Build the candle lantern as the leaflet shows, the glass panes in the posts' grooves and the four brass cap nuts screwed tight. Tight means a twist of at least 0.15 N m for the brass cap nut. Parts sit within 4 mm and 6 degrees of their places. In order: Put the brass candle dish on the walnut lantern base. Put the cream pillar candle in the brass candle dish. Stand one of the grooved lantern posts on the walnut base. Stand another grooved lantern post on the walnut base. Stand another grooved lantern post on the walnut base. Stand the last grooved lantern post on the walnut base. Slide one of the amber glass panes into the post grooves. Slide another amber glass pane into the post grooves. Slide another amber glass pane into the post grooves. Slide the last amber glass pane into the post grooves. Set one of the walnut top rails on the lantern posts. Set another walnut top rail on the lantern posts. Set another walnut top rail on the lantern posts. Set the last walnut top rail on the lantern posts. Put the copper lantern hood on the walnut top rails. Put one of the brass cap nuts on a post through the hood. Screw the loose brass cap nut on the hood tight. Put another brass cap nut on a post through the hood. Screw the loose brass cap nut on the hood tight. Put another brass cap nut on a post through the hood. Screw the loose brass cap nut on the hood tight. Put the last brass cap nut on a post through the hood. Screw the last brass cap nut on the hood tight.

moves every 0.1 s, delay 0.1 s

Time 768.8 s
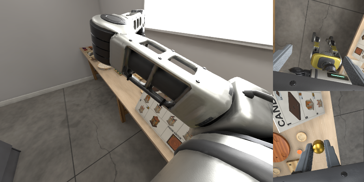C540 R501560377500600500418500443025e487513307 L430494263500600500582500557110e410473203 E465540

B484500500
B472500500
B461500501
B452500501
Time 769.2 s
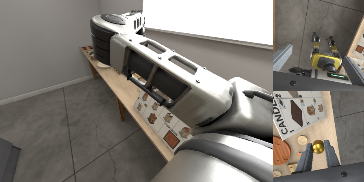C540 R501561377500600499418500443025e487513307 L430494263500600499582500557110e410473203 E465540

B444500501
B439500501
B435500501
B434500501
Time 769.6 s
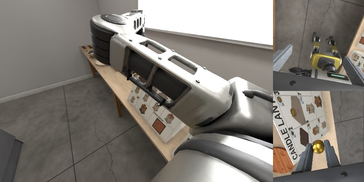C540 R501560377500600500418500443025e487513307 L430494263500600500582500557110e410473203 E465540

B435500501
B439500501
B444500500
B450500500
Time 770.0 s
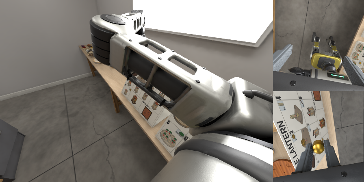C540 R501560377500600500418500443025e487513307 L430494263500600500582500557110e409473203 E465540

B459500501
B469500501
B480500500
B491500500
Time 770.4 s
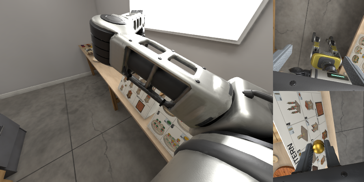C539 R501560378500600500418500443025e487513308 L430494263500600500582500557110e409473203 E465540

hold
hold
hold
hold
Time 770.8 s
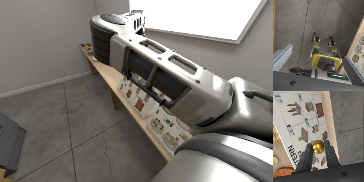C540 R501560377500600500418500443025e487513307 L430494263500600500582500557110e410473203 E465540

hold
hold
hold
R513499496500491500500
R527498492500482500500
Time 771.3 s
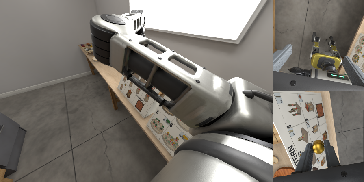C540 R502560377500600500419500441025e487513307 L430494263500600500582500557110e410473203 E465540

R539499488500475500500
R546500486500470500500
R549500486500467500500
R550499486500466499500
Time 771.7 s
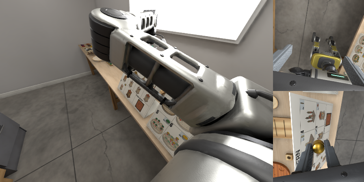C540 R519560372499600500448500415025e489509308 L430494263500600500582500557110e410473203 E465540

R550500485500466499500e513485507
R550500485500466500500
R549500485500466500500
R550500485500466499500
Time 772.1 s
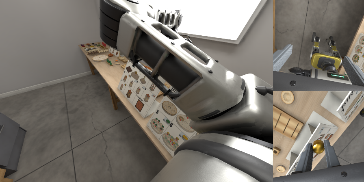C540 R541560366499600500496500400025e496503311 L430494263500600500582500557110e409473203 E465540

R550499485500466499500
R550499485500466499500
R550500485500466500500e532480510
R549500485500466500500e536479509
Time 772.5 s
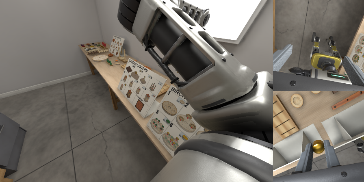C540 R563560359500600500545500411025e508495316 L430494263500600500582500557110e409473203 E465540

R549500485500466500500e538481507
R550500485500466499500e540483506
R550499486500466499500
R550499486500466499500
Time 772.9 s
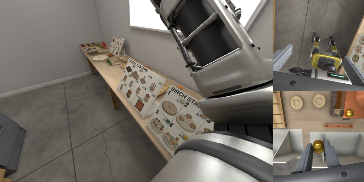C540 R584560353500600500583500444025e525487319 L430494263500600500582500557110e410473203 E465540

R549500485500466500500
R549500485500466500500
R550499485500466500500
R550499485500466500500
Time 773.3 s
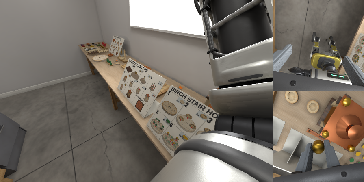C540 R606560346500600500600500491025e546483318 L430494263500600500582500557110e409473203 E465540

R550500485500466499500
R549500486501466499500
R549501486500466500500
R549503485500467500500e543513493
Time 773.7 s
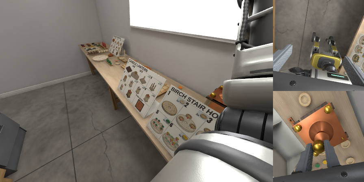C540 R627560340500600500591500541025e567483313 L430494263500600500582500557110e410473203 E465540

R547512486500467499500e536522501
R542521488500467499500e532528506
R530531492500468500500e525529508
R518537495500471500500e519523505
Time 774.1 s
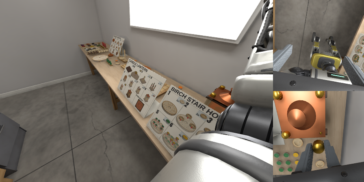C540 R647567334500600499561501579025e581494314 L430494263500600500582500557110e409473203 E465540

R508531497501478499500e513514502
R502520499501485499500
R500509500500493500500
R500503500500498500500
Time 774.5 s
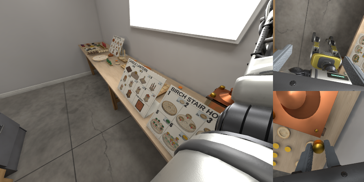C540 R650578333500600500535500594025e585498315 L430494263500600500582500557110e410473203 E465540

hold
hold
hold
hold
hold
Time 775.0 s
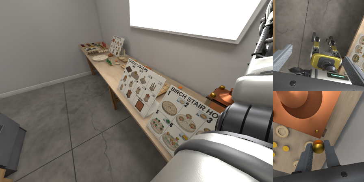C540 R650579333500600500535500594025e585498315 L430494263500600500582500557110e409473203 E465540

R499500501
hold
hold
hold
R494503502
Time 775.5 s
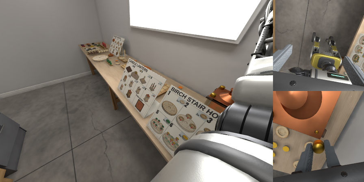C540 R650579334500600500535500594025e585498315 L430494263500600500582500557110e410473203 E465540

R488507505
R488507505
R491505503
hold
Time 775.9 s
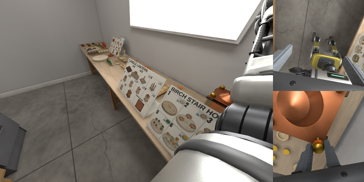C540 R645582335500600500535500594025e582497316 L430494263500600500582500557110e410473203 E465540

hold
hold
R500500501
R500501501
R500502500
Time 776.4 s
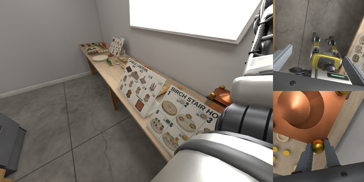C540 R645582336500600500535500594025e582497316 L430494263500600500582500557110e410473203 E465540

R500503500
R500504500
R500505500
R500505500
